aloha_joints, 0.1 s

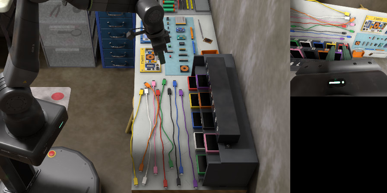R joints -43 31 78 -3 59 14, 511 320 259, 18 10 -98, -50 86 0, 24. Torso joints 485. Camera 757 -610 1158, -21 62 -76, 95 32 0
[-0.754, 0.536, 1.370, -0.055, 1.033, 0.251, 0.22, 0.485]

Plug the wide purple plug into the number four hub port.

[-0.708, 0.561, 1.453, -0.016, 0.866, 0.060, 0.22, 0.485]
